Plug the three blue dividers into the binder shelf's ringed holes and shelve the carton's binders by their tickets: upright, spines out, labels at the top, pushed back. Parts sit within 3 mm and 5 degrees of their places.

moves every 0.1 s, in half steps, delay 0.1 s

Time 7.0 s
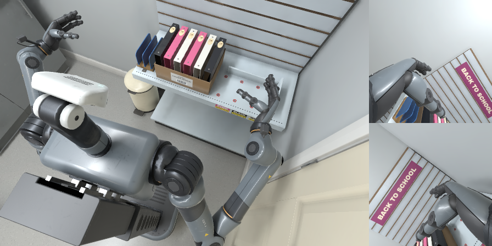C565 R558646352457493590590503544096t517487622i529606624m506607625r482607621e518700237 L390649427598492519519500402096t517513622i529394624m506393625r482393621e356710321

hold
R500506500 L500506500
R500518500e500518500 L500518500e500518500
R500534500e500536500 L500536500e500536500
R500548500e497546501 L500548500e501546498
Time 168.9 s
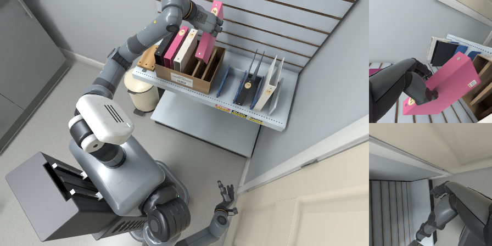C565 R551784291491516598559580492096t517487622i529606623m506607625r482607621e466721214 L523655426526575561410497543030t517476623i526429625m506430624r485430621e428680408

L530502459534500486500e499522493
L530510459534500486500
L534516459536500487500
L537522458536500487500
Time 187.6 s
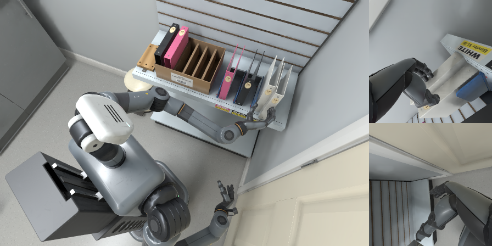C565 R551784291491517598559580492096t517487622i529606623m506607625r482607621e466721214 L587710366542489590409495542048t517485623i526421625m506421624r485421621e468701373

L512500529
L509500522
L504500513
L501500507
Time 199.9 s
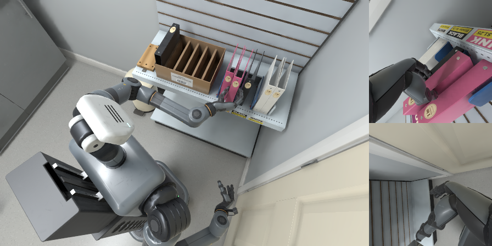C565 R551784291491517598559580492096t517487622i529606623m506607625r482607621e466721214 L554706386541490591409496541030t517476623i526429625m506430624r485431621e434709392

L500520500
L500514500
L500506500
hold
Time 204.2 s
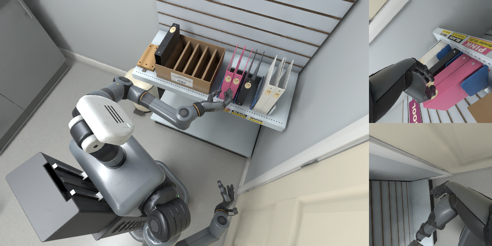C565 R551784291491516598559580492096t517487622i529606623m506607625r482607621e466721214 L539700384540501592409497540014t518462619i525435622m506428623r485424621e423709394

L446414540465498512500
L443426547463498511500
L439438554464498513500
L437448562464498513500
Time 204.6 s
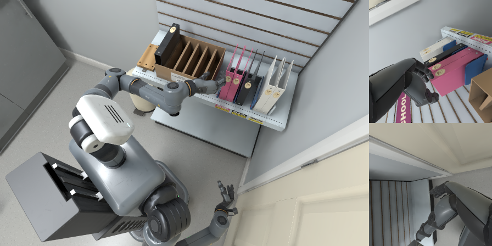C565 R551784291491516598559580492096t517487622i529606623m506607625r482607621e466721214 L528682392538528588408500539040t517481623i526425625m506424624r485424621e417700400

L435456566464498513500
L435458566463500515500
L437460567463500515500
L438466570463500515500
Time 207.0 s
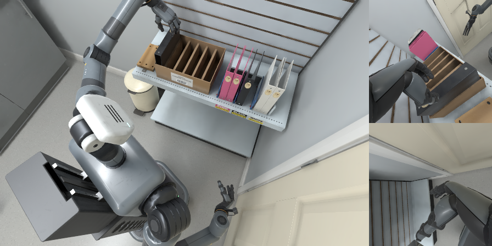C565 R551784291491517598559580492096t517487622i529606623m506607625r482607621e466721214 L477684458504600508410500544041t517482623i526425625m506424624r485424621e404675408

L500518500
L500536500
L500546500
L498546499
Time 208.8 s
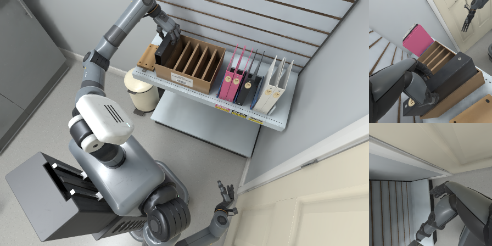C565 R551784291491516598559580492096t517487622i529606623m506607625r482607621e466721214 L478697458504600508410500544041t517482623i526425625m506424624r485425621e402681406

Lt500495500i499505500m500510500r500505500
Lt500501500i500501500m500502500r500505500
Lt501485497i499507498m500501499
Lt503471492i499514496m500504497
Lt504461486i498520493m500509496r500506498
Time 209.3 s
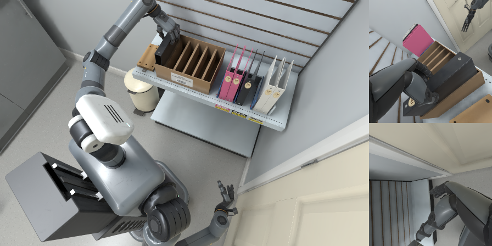C565 R551784291491516598559580492096t517487622i529606623m506607625r482607621e466721214 L478697458504600508410500544033t517480623i526430625m506431625r486432621e402681406

Lt504464487
L501488498t504464486i498521493m500511496
L500468500m500510497
L498438499
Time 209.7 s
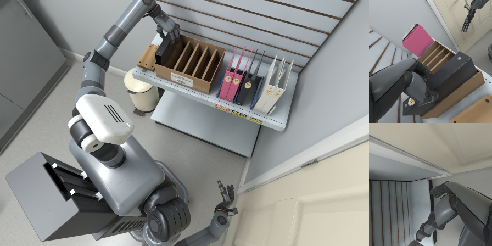C565 R551784291491517598559580492096t517487622i529606623m506607625r482607621e466721214 L478697458503600508410499544030t517477623i526431624m506431624r486432621e402681406

L498408499
L502392496503500499500
L507388490506500496500
L515402479515500492500
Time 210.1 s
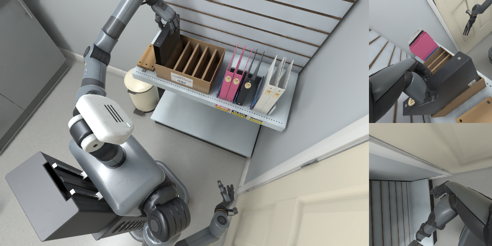C565 R551784291491517598559580492096t517487622i529606623m506607625r482607621e466721214 L477679458504600509410499544030t517477623i526431624m506431624r486432621e405674409

L526422466526500488500
L533440456531500487500
L537450454534500486500
L537452454535500484500
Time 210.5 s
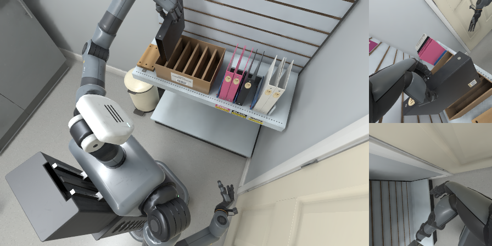C565 R551784291491516598559580492096t517487622i529606623m506607625r482607621e466721214 L483662452511596525410499544030t517477623i526431624m506431624r486432621e405670409

L537454454535500484500
L539456454534500486500
L540460455534500486500
L543464454534500486500e494498499
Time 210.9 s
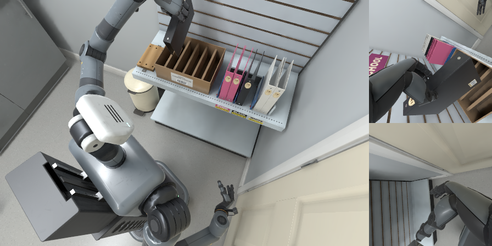C565 R551784291491517598559580492096t517487622i529606623m506607625r482607621e466721214 L491652443521585549410497543030t517477623i526431624m506431624r486432621e402671409

L546470454535500484500
L548474454535500484500
L550480454534500486500
L554484455534500486500
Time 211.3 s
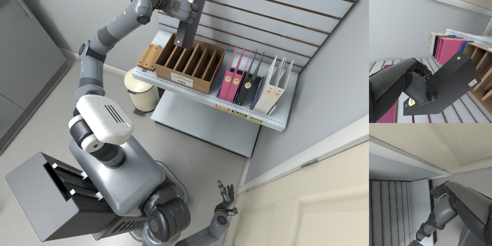C565 R551784291491516598559580492096t517487622i529606623m506607625r482607621e466721214 L501644434529566569409496542030t517477623i526431624m506431624r486432621e402671409

L556490455537502485500
L559496454537502485500
L562500453534500486500
L565502455534500486500
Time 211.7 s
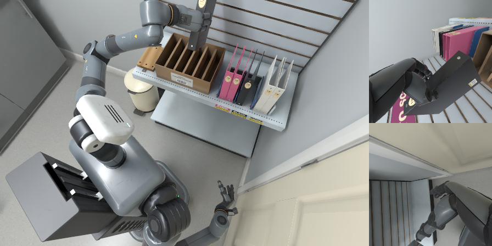C565 R551784291491517598559580492096t517487622i529606623m506607625r482607621e466721214 L513641425535543583409495541030t517477623i526431624m506431624r486432621e407672409

L566504453537500485500
L569506452537500485500
L574506450537500485500
L583506450533502488500
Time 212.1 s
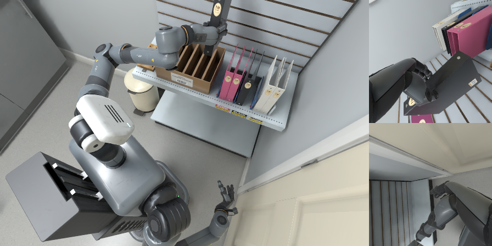C565 R551784291491517598559580492096t517487622i529606623m506607625r482607621e466721214 L528641415538517591408495540030t517477623i526431624m506431624r486432621e418676410

L591506447528502489500
L596506447521500490500
L599506447514500494500
L599506449511500496500
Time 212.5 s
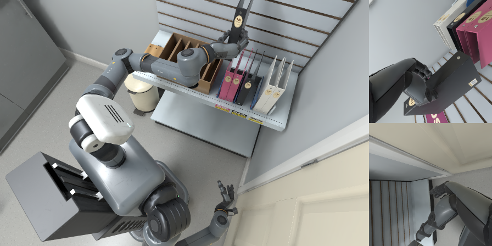C565 R551784291491517598559580492096t517487622i529606623m506607625r482607621e466721214 L547642404539496592408495539030t517477623i526431624m506431624r486432621e437679406

L600508452
L598508456505502498500
L596510456506502496500
L575520466
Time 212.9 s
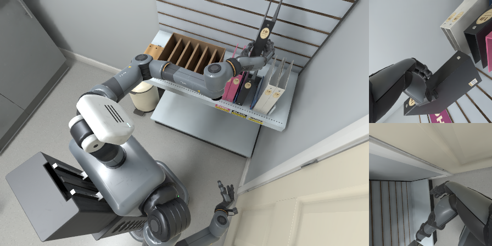C565 R551784291491517598559580492096t517487622i529606623m506607625r482607621e466721214 L569644393539490592408495538030t517477623i526431624m506431624r486432621e457678397

L541534480503500499500
L513532496
L501522503
L499510502
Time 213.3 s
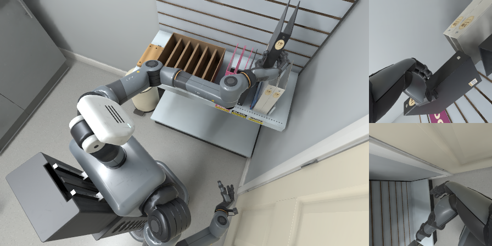C565 R551784291491516598559580492096t517487622i529606623m506607625r482607621e466721214 L580650388538487592408495538030t517477623i526431624m506431624r486432621e465679391

hold
hold
hold
hold
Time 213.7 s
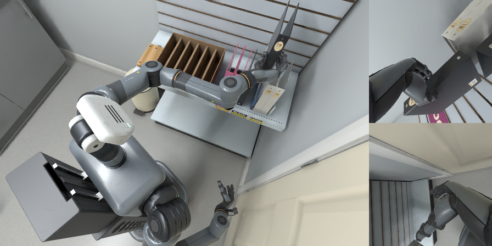C565 R551784291491516598559580492096t517487622i529606623m506607625r482607621e466721214 L580651388538488591408495538030t517477623i526431624m506431624r486432621e464680391

hold
hold
L498510490502502501500
L496524480500504500500
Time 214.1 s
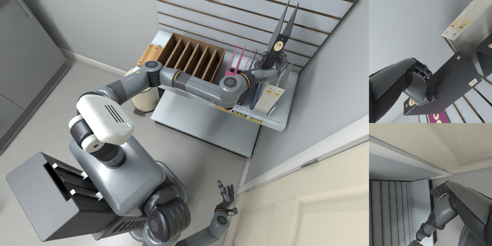C565 R551784291491516598559580492096t517487622i529606623m506607625r482607621e466721214 L580651388539488591408495538030t517477623i526431624m506431624r486432621e464680391

L491546473
L488562471e490528497
L487574469502500501500
L487576469
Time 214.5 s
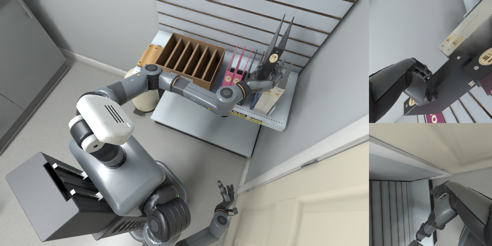C565 R551784291491516598559580492096t517487622i529606623m506607625r482607621e466721214 L578662382540488591408495540030t517477623i526431624m506431624r486432621e463685391

L488580474
L492584480
L496588491
L499590497e487528491
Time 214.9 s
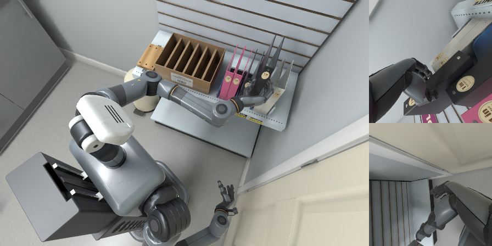C565 R551784291491516598559580492096t517487622i529606623m506607625r482607621e466721214 L576680377540488591409494540030t517477623i526431624m506431624r486432621e460693388

L499592502e489524490
L499590502501500498500e490526488
L499580502
L501564503
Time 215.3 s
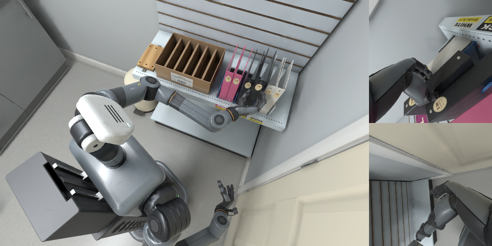C565 R551784291491516598559580492096t517487622i529606623m506607625r482607621e466721214 L576699377540487591408495540030t517477623i526431624m506431624r486432621e458699386

L499546502
L499530502
L500520500
L500514500
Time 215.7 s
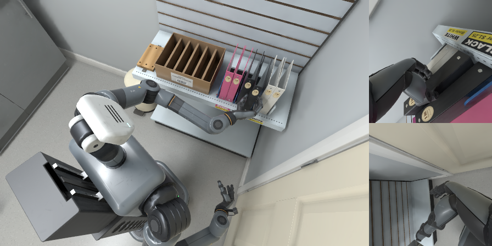C565 R551784291491517598559580492096t517487622i529606623m506607625r482607621e466721214 L576709378540487591408495540030t517477623i526431624m506431624r486432621e457703384

L500506500
hold
hold
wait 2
Lt502481495i499511497m500505498r500504499
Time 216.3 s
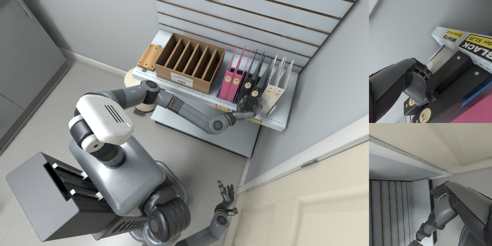C565 R551784291491516598559580492096t517487622i529606623m506607625r482607621e466721214 L576710378540488591408495540030t517477623i526431624m506431624r486432621e457704383

Lt499500500i500501500m500501500r500501500
L498500499t500501500i500499500m500499500r500499500
Lt500501500i500498500m500498500r500498500
Lt500500499i500498500m500497500r500497500
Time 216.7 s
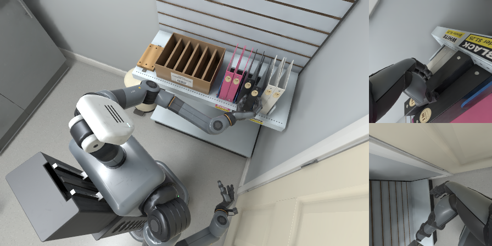C565 R551784291491516598559580492096t517487622i529606623m506607625r482607621e466721214 L576710378540487591408495540034t517480624i526429624m506430624r485431621e457703383

Lt500502500i500497500m500497500r500497500
Lt500508500i501491500m500492500r499491500
Lt500506500i501492500m500494500
Lt500504500i500496500
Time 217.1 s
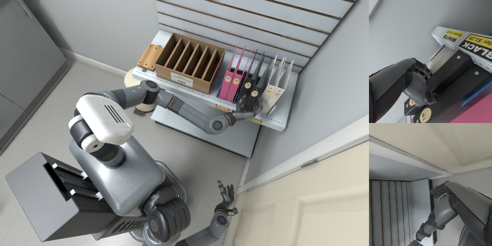C565 R551784291491516598559580492096t517487622i529606623m506607625r482607621e466721214 L576710378540487591408495540044t517484623i526423625m506424625r485425621e457704383

hold
L497498492t500499500
L491498478i500501500
L485498468
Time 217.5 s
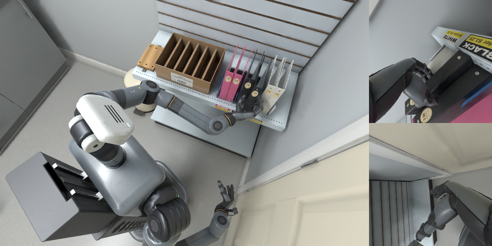C565 R551784291491516598559580492096t517487622i529606623m506607625r482607621e466721214 L575710376540487591408495540048t517486623i526421625m506422625r485421621e457704383

L480500468
L471500483
L457500505e469502522
L461500523e468496529
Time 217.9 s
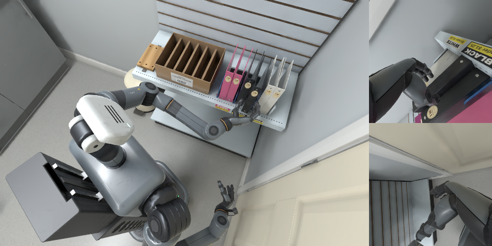C565 R551784291491516598559580492096t517487622i529606623m506607625r482607621e466721214 L570710371540487591409495540047t517485623i526421625m506422625r485421621e455706383

L482500531
L503500533
L512500535
L512500530
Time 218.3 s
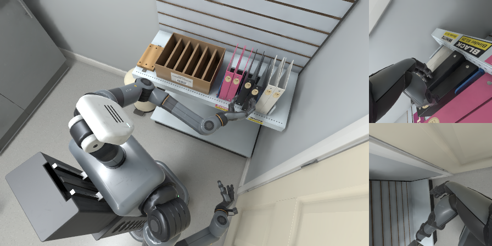C565 R551784291491516598559580492096t517487622i529606623m506607625r482607621e466721214 L567710378540487591408495540047t517485623i526422625m506422625r485421621e450705387

L509500522
L506500514
hold
hold
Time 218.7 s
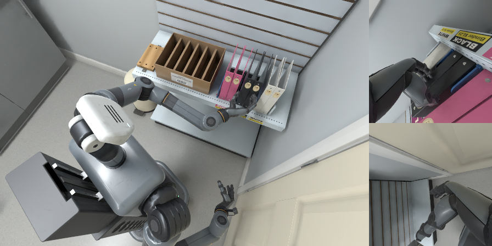C565 R551784291491516598559580492096t517487622i529606623m506607625r482607621e466721214 L569710382540487591408495540047t517485623i526422625m506422625r485421621e450704388

hold
L493494487
L485488472
L476482454
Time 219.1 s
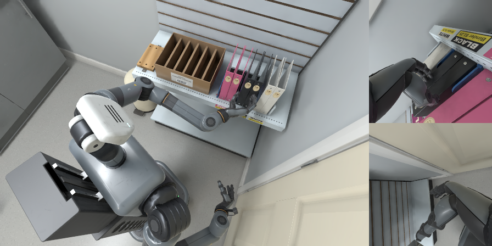C565 R551784291491517598559580492096t517487622i529606623m506607625r482607621e466721214 L568709380540487591408495540047t517485623i526422625m506422625r485421621e450704388

L468478444e498508495
L464478437e500508491
L466478438e504510488
L473482451
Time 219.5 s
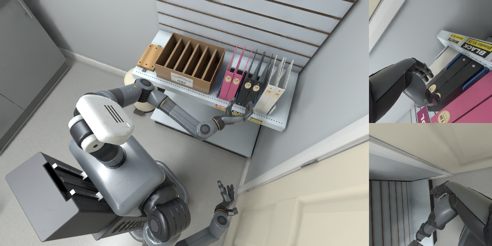C565 R551784291491516598559580492096t517487622i529606623m506607625r482607621e466721214 L561705369540487591409495540047t517485623i526422625m506422625r485421621e449706387

L481486466
L491492482
hold
hold
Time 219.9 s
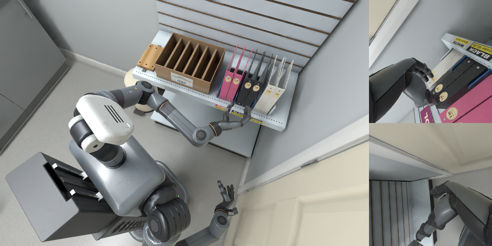C565 R551784291491516598559580492096t517487622i529606623m506607625r482607621e466721214 L558702362540487591408495540047t517485623i526422625m506422625r485421621e450707385

hold
hold
hold
hold
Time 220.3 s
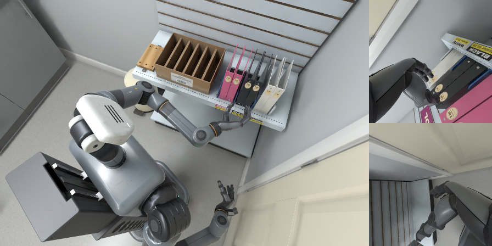C565 R551784291491516598559580492096t517487622i529606623m506607625r482607621e466721214 L558702362540487591408495540047t517485623i526422625m506422625r485421621e450707385

hold
hold
hold
hold
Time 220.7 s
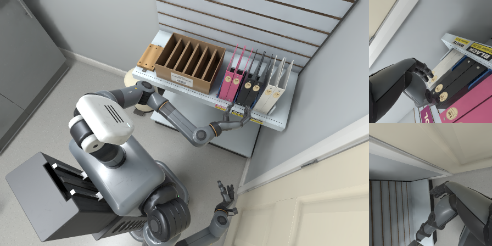C565 R551784291491516598559580492096t517487622i529606623m506607625r482607621e466721214 L558702362540487591408495540047t517485623i526422625m506422625r485421621e450707385

done
